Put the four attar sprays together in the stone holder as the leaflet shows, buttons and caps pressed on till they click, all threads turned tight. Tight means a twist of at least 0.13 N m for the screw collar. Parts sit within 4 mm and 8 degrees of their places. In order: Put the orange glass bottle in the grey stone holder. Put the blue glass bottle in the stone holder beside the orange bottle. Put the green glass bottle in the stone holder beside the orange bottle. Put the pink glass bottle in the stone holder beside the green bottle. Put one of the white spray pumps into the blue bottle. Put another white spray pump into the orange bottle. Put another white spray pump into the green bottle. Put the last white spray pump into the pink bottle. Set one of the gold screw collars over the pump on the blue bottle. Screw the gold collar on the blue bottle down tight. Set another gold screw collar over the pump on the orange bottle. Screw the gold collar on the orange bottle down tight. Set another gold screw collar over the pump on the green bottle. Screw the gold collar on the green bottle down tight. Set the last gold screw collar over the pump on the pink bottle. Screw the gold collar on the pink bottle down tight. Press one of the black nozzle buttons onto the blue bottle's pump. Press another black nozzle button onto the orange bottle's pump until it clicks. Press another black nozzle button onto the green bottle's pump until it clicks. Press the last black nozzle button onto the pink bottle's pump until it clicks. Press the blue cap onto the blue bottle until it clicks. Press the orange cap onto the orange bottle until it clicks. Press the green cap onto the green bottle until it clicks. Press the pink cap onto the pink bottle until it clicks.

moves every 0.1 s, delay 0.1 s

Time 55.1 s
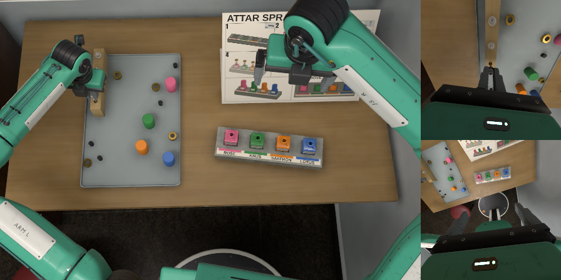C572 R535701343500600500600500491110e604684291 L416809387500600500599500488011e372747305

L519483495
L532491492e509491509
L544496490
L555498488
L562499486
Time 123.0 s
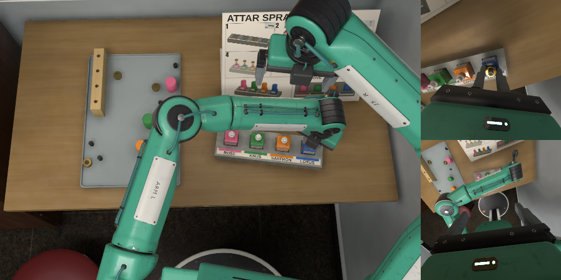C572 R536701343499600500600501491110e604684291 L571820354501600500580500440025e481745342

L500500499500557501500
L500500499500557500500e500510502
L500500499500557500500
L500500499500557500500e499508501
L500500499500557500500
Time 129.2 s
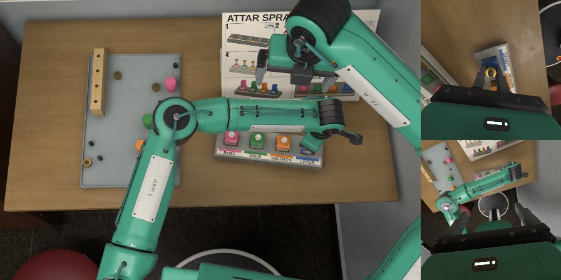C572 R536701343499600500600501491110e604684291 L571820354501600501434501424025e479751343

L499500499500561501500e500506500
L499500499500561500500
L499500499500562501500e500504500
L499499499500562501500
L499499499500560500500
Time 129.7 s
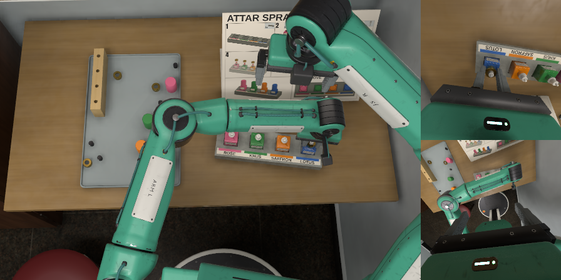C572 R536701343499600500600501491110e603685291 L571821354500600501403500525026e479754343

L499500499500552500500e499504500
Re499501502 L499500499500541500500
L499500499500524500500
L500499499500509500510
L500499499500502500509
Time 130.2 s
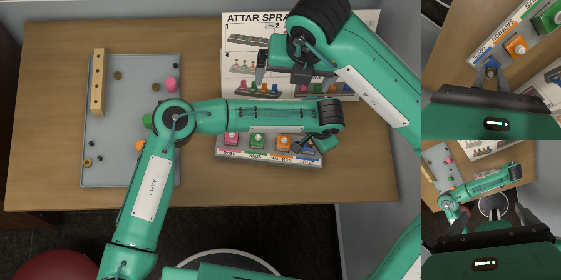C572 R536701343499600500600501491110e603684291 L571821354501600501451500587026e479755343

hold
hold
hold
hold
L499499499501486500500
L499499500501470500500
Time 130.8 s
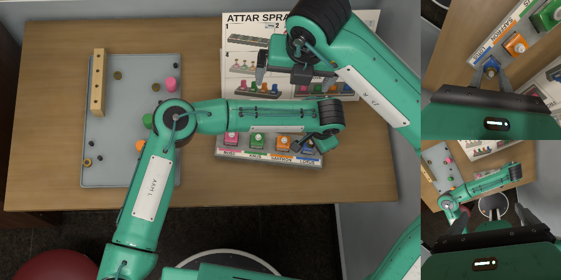C572 R536701343499600500600501491110e603684291 L571821354501600501451500587035e479755343

L499498500500456499500
L499498499500447499500
L499499499500443500500e501496499
L499499499500442500500
L499498499500443499500e501496500
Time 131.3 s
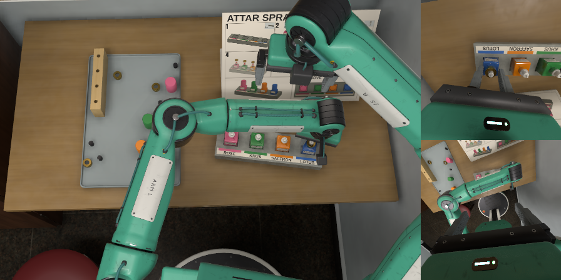C572 R536701343499600500600501491110e603684291 L571821354500600501402500518035e479754343

L499499499500442499500
L499499499500442500500e502496499
L499500499500442500500
L499499499500443499500e502495499
L499499499500444499500
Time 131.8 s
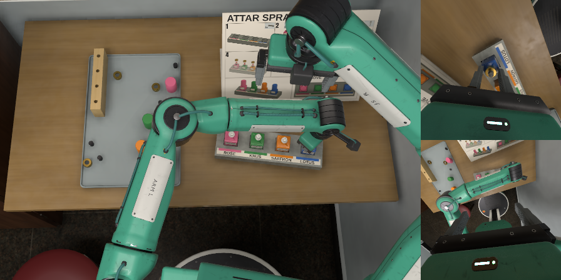C572 R536701343499600500600501491110e604684291 L571820354500600501436501423035e479752343

L499498499500451500500e502494498
L499499499500462500500
L500499499500479500500
L499499499500493500479
L499499499
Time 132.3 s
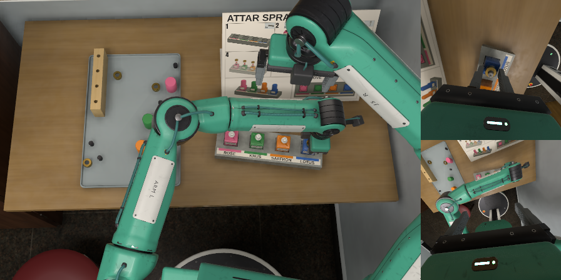C572 R536701343499600500600501491110e603685291 L571820354500600501497501400035e480749343

hold
hold
L499499499500502500500
L499499499500514500500
L499499499500529500500
L499499499500543500500e500505501
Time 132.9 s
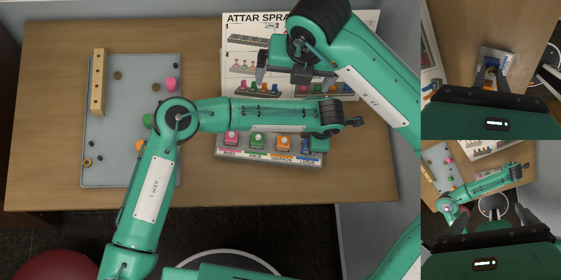C572 R536701343499600500600501491110e603684291 L571820354500600501484501401026e479751343

L499499499500553500500
L499500499500558500500e500506501
L499500499501559500500
L500499499501558500500
L499499499500558501500e501505500
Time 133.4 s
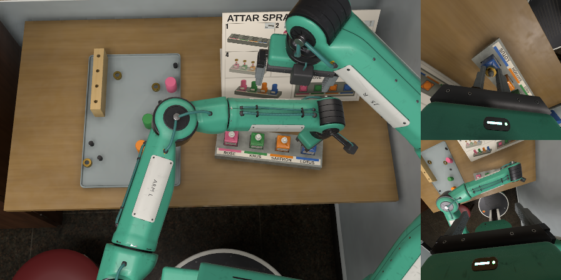C572 R536701343499600500600501491110e603684291 L571821354501600501415501448026e479752343

L499500499500558501500
L499500499500558500500e500506501
L499500499500559500500
L499499500500557500500e500503500
L499500499500549501500
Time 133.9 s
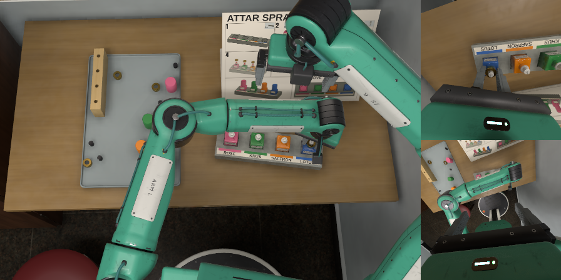C572 R536701343499600500600501491110e604684291 L571821354501600501413500548026e479755344

L499499499500538500500
L499499499500522500500
L499499499500509500510
hold
hold
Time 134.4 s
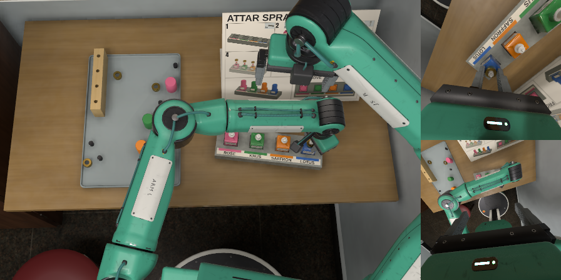C572 R536701343499600500600501491110e603684291 L571821354501600501452500588036e479756344

hold
L499496499501499500500
L499492499501496500500
L499482500500490500500
L497474500500483500506e499484499
L492474502500474500500e494483500
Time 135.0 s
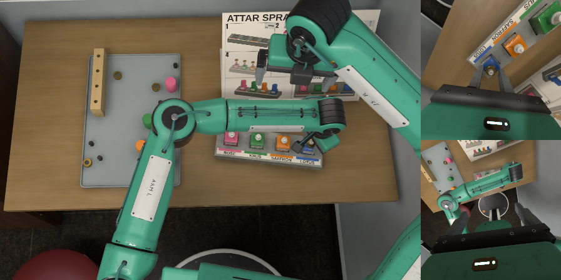C572 R536701343499600500600501491110e603684291 L571816354500600501444499583036e478752343

L485480505500467500500e488488502
L474489510500463500500e477492504
L464495515500461500500e467493505
L453498520500460500500e459497506
L447498523500460500500e454498505
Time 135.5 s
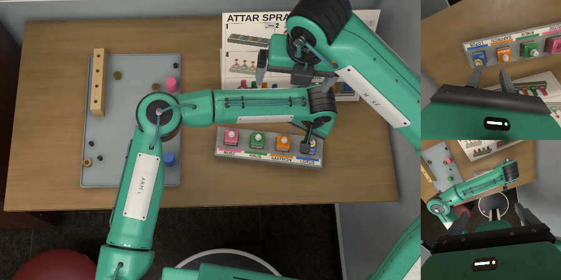C572 R536701343499600500600501491110e604684291 L561809359500600501408499540042e469747345

L443499524500460500500e450497502
L442499524500459500500e450495499
L443500524500459500500e453497497
L443499525500460500500e454499495
L443499524500460500500e456500493
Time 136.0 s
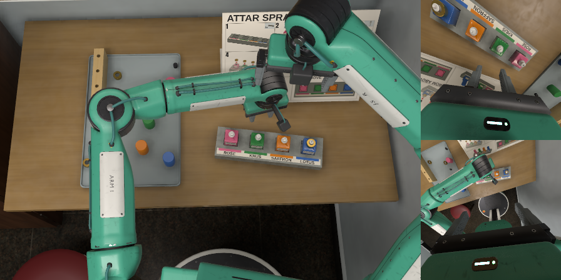C572 R535701343499600500600501491110e604684291 L532809372500600501406501467042e443745345

L443499524500460500500e460500492
L443499524500460500500e461500490
L443499525500460501500e464500489
L444499525500460501500e469499489
L444499524500461500500e469501488
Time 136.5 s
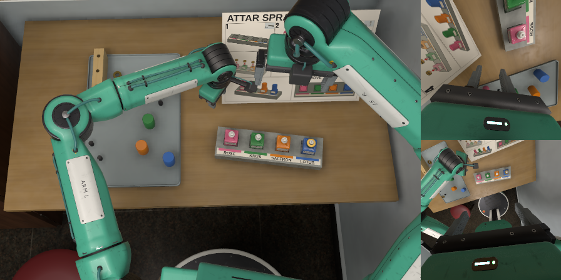C572 R535701343500600500600500491110e604684291 L499809387500600501459501409042e417744339

L444500524500466500500e473503489
L444503524500471500500e475505489
L446511523500479500500e479509491
L451520521500486501500e485512494
L460527517500493501500
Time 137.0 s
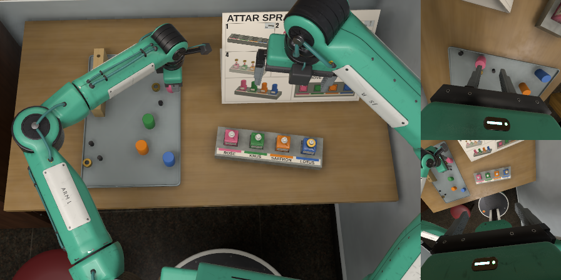C572 R535701343500600500600500491110e604684291 L472811398501600500508500400042e405746334

L470530513
L482529507
L491525503501500500500
L498516501
L500508500
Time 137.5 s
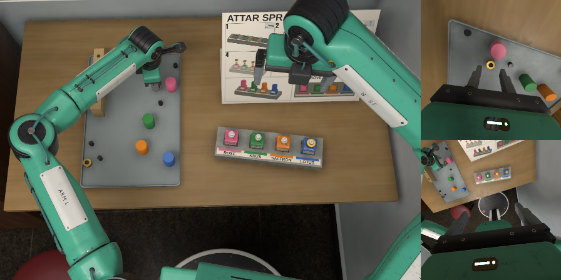C572 R535701344500600500600500491110e603684291 L458826405500600500515500401042e401754333

hold
hold
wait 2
L501499499
L503499498
hold
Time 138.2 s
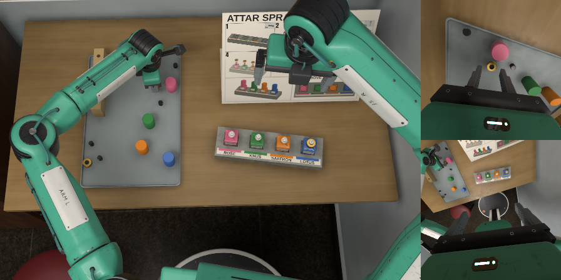C572 R535701343500600500600500491110e603684291 L458829405500600500515500401042e401755333

hold
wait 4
L500505499
L500513499
L500516498e504506503
L500514499
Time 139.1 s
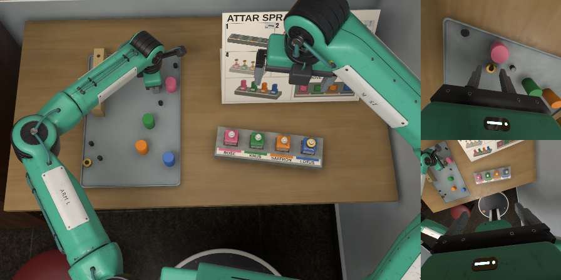C572 R535701343500600500600500491110e603684291 L458831405500600500515500401042e401757333

L500507499
hold
hold
L501499499500500500472
hold
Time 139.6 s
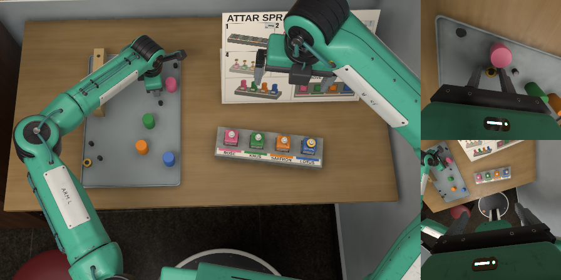C572 R535701343500600500600500491110e604684291 L458835405500600500515500401042e402758333

hold
hold
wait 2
L500496499
L500491499
L501480498500499500500
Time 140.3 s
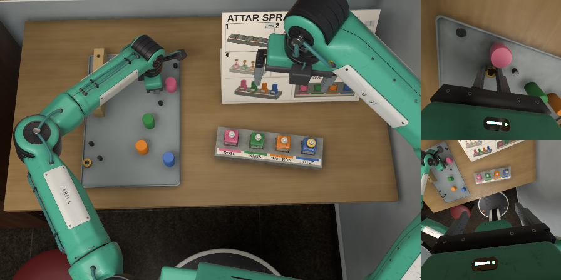C572 R535701344500600500600500491110e604684291 L458834405500600500515500401025e401757333

L504470497500497500500
L511462494500492500500
L520460489500486501500e506480501
L531461484500478501500e511477503
L539466479500471500500e515478505
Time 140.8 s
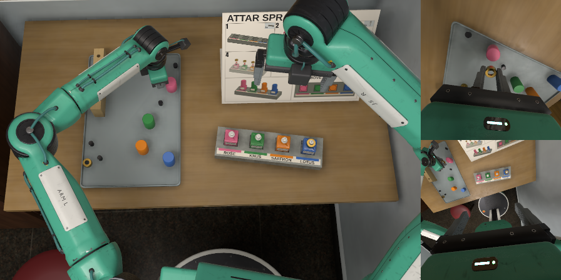C572 R535701343500600500600500491110e604684291 L465816401500600501535501406025e402748333

L547476476500465500500
L551486473500461500500
L553495472500460500500
L553498473500460500500e531491512
L553499473500459499500e533489511
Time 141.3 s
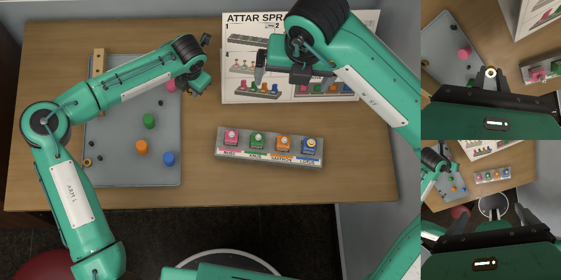C572 R535701343500600500600500491110e603684291 L489810389500600501582501443025e411742336

L553499472500459499500e534490510
L553499472500459500500e537492510
L553499472500459500500e540491509
L553499472501459499500e542491507
L552499472501459499500e543491505
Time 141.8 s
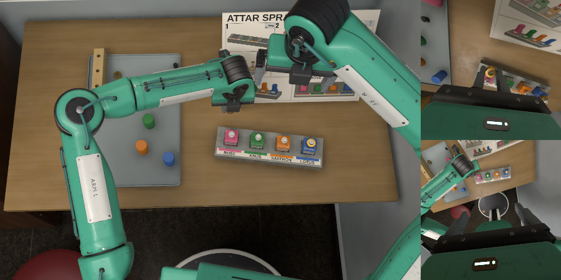C572 R535701343500600500600500491110e604684291 L517810374499600500599501515025e430736341

L552499472500459499500e546492504
L551499473500460500500e547493502
L549500475500463500500e546494499
L543499477501466499500
L533499482501473499500
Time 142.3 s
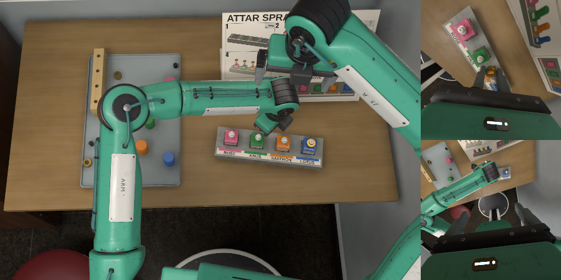C572 R536701343499600500600501491110e603684291 L544810361499600500565500576025e454731342

L523499487500481499500
L513502493500490500500
L505504496500496500500
L501505498
L499504499500499499500
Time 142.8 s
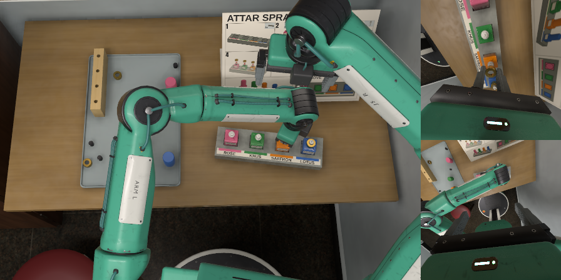C572 R536701343499600500600501491110e603684291 L553812356500600500545500589025e465730341

L499502499
hold
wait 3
L499499500
L498499500
hold
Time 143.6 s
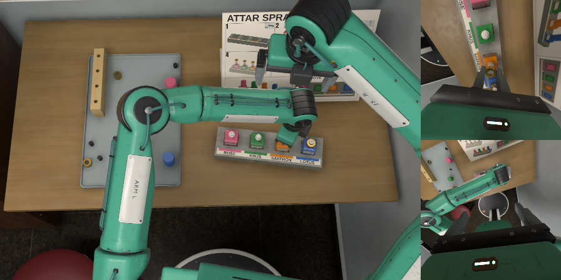C572 R536701343499600500600501491110e603684291 L553812356500600500545499589025e464731341

hold
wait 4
L499505498
L499511498501500500500
L500513499
L500511499e504504501
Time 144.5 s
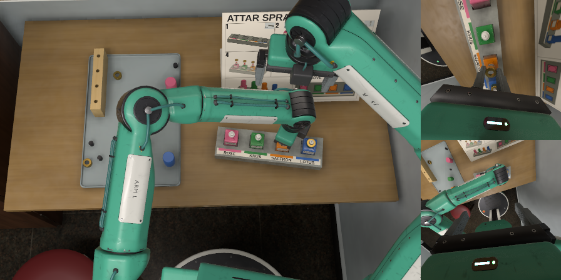C572 R535701343499600500600501491110e603684291 L552815356500600501545499589025e464732342

L499509499
L499508499
L499505499
hold
hold
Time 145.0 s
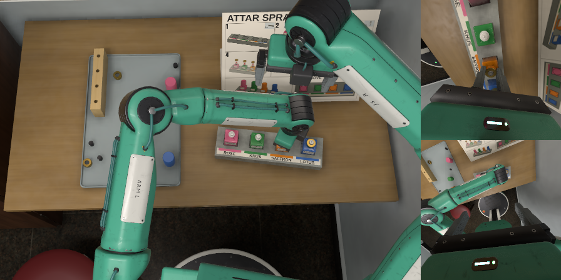C572 R535701343499600500600501491110e604684291 L552819356501600501545499589025e465733342

L499502499500515500500
L499502499500531500500
L499502499500545501500e498513504
L499502499500554501500
L500502499500559501500e498515504
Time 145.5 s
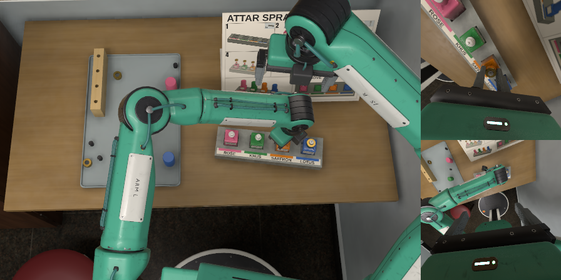C572 R535701343499600500600501491110e604684291 L552819356500600501587499549025e464738344

L500502499500560501500e498513503
L499502499500561501500
L499502499500561501500e498513503
L500502499500561501500
L500502499500560501500e500510502
